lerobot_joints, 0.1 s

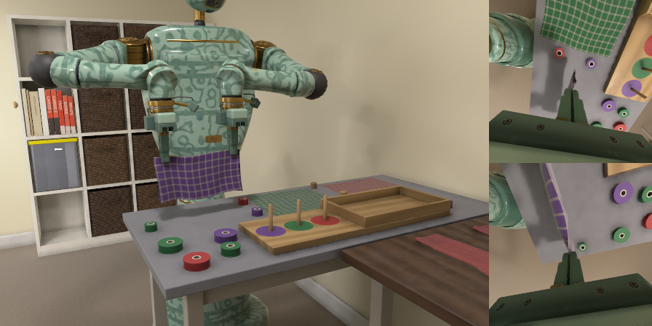R joints 81 56 -89 125 109 -104 12, 376 -227 963, 1 0 -100, 100 0 1, 2. L joints 76 9 -83 102 113 -119 41, 374 -27 965, -1 -1 -100, 100 0 -1, 2. Torso joints 368. Base. Camera 1430 -481 1155, -89 41 -20, 42 91 -2
{"right_j1.pos": 80.8, "right_j2.pos": 56.3, "right_j3.pos": -88.6, "right_j4.pos": 125.3, "right_j5.pos": 109.0, "right_j6.pos": -103.6, "right_j7.pos": 11.9, "right_grip.pos": 2, "left_j1.pos": 75.8, "left_j2.pos": 9.1, "left_j3.pos": -83.1, "left_j4.pos": 101.9, "left_j5.pos": 112.6, "left_j6.pos": -119.0, "left_j7.pos": 41.1, "left_grip.pos": 2, "t1.pos": 367.9, "forward.pos": 0.0, "left.pos": 0.0, "turn_left.pos": 0.0}

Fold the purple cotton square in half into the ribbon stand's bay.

{"right_j1.pos": 81.1, "right_j2.pos": 55.4, "right_j3.pos": -88.7, "right_j4.pos": 124.7, "right_j5.pos": 109.2, "right_j6.pos": -104.0, "right_j7.pos": 12.4, "right_grip.pos": 0, "left_j1.pos": 75.6, "left_j2.pos": 9.8, "left_j3.pos": -82.8, "left_j4.pos": 102.1, "left_j5.pos": 112.5, "left_j6.pos": -118.9, "left_j7.pos": 40.5, "left_grip.pos": 0, "t1.pos": 367.9, "forward.pos": 4.2, "left.pos": 8.3, "turn_left.pos": 1.0}
